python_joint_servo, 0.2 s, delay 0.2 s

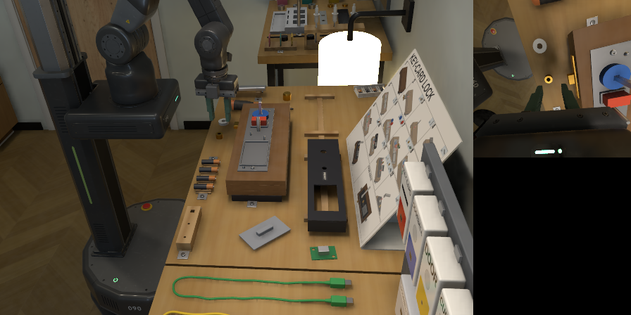R joints 10 35 122 0 24 -92, 345 -119 74, 0 0 -100, 99 -15 0, 37. Torso joints 486. Camera 584 -1263 721, -14 81 -56, 99 12 -8
arm.servo_j([0.180, 0.607, 2.125, -0.006, 0.411, -1.599])
arm.gripper.move(0.037)
torso.move(0.486)

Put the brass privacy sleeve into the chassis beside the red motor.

arm.servo_j([0.172, 0.680, 2.160, -0.010, 0.302, -1.732])
